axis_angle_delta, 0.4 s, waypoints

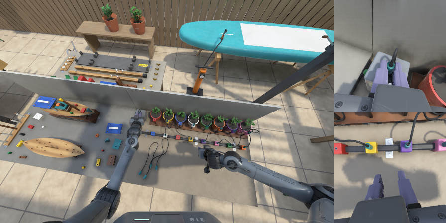R 299 -240 144, 35 0 -94, 0 -100 0, 30. L 575 225 121, 87 5 -50, 6 -100 1, 13. Base. Head 0 66. Camera 220 0 955, 41 0 -91, 0 -100 0

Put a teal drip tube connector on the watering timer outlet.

right position: -0.2 0.0 -0.1; rotation: -0.13 0.99 0.09 0.1
left position: -1.4 -0.1 -2.6; rotation: 0.00 1.00 -0.01 3.3; gripper: 0.0
base: 0.0 0.0 0.0
